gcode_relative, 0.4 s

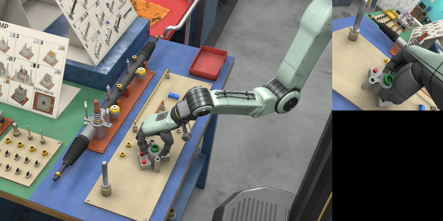R 517 313 967, 0 0 -100, 100 1 0, 37, tips 19 26 149, 30 83 150, 7 82 150, -14 51 68. Camera 276 1249 2034, 16 -72 -68, -96 -26 5

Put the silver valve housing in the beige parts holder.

G91 G1 X0.5 Y-0.1 Z-2.5 A0.0 B0.0 C-0.5 S40.1
M100 (thumb) -2.5 -29.2 7.2
M100 (index) 2.0 16.7 3.7
M100 (middle) 0.5 14.5 4.4
